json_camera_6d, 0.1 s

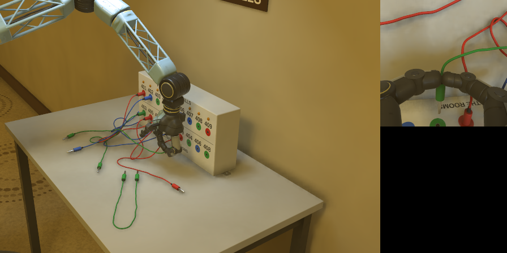R -92 92 1712, -14 83 54, -58 -51 63, 0, tips 0 -15 157, 30 120 161, 0 7 160, -30 117 163. Base. Camera 888, 3 -90 -43
{"arm": {"position": [-0.092, 0.092, 1.712], "rotation": [-0.798, 0.228, -0.557, -0.585, -0.514, 0.628], "gripper": 0.000, "thumb": [0.000, -0.015, 0.157], "index": [0.030, 0.120, 0.161], "middle": [0.000, 0.007, 0.160], "ring": [-0.030, 0.117, 0.163]}, "base": [0.000, 0.000, 0.000]}

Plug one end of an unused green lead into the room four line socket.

{"arm": {"position": [-0.072, 0.086, 1.726], "rotation": [-0.793, 0.225, -0.566, -0.592, -0.508, 0.627], "gripper": 0.000, "thumb": [0.000, -0.011, 0.155], "index": [0.030, 0.120, 0.161], "middle": [0.000, 0.002, 0.157], "ring": [-0.030, 0.117, 0.163]}, "base": [0.000, 0.000, 0.000]}
